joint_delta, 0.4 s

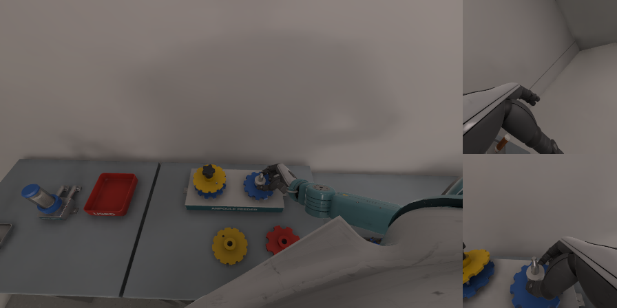R joints -20 47 -22 107 -24 -28 129, 377 -304 934, 47 52 -71, 75 -67 0, 19, tips 16 23 124, 15 71 126, 6 44 67. L joints -34 16 11 113 44 28 56, 364 375 1142, 92 -36 13, -31 -90 -29, 96, tips 15 12 123, 21 -106 124, 4 -106 125. Torso joints 497. Base. Head -28 51. Camera 89 -36 1548, 56 -30 -78, -47 -88 0

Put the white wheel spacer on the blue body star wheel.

R501500499499501499499499t500500500i500500500m500500500 B500500500
